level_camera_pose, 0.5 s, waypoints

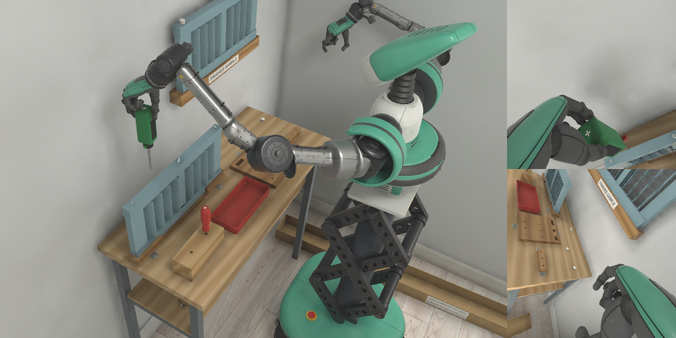R 389 975 1802, 0 100 1, -97 0 -26, 41, tips 16 9 116, 15 85 118, 6 43 74, -9 40 66, -21 39 59. L -240 780 1051, 2 100 -1, 92 -2 -40, 36, tips 18 -25 127, 23 -77 127, 3 -75 127, -10 -40 66, -22 -40 59. Base. Camera 1291, 4 68 74, 100 -6 0
R597744700500600501403500474041t500500500i500500500m500500500r500500500l500500500 L440695513502600499592498460036t500500500i500500500m500500500r500500500l500500500 B500500500

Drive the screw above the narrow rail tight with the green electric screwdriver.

R597744700500600501403500474040 L454700536502600499574497433021t500467490i499517497m501516495
